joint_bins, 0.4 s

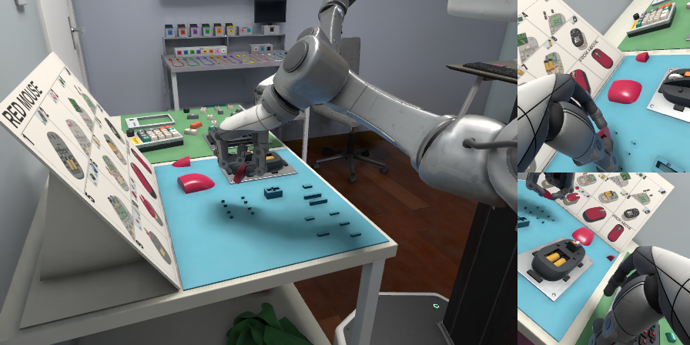R joints 37 65 -90 122 -14 -39 88, 475 -173 59, 11 13 -99, 85 50 16, 20, tips 16 26 122, 17 76 123, 7 47 80, -11 43 71. L joints 22 37 -58 119 4 -71 62, 534 110 64, 5 -5 -100, -97 22 -6, 4, tips 17 -36 122, 19 -65 124, 7 -47 74, -11 -44 65. Torso joints 846. Base. Camera 495 720 363, 1 -90 -44, -100 -1 0

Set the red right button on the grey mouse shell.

128 128 128 128 128 128 128 49 128 128 128 128 128 128 128 128 128 128 128 128 169 117 98 111 184 172 60 1 128 128 128 128 128 128 128 128 128 128 128 128 128 128 128 128
